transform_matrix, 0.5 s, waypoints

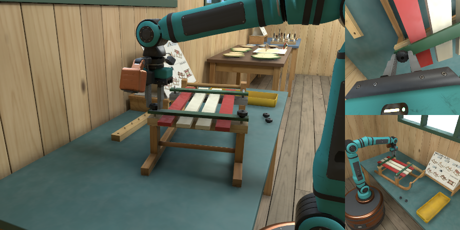R 594 -63 197, 0 0 -100, -99 16 0, 30. Camera 275 813 482, 27 -91 -33, -96 -28 0
matrix: -0.159 -0.987 0.001 0.594 -0.987 0.159 0.002 -0.063 -0.003 -0.001 -1.000 0.197; gripper: 0.030

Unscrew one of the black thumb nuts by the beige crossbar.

matrix: -0.156 -0.988 0.001 0.594 -0.988 0.156 0.003 -0.063 -0.003 0.000 -1.000 0.200; gripper: 0.044
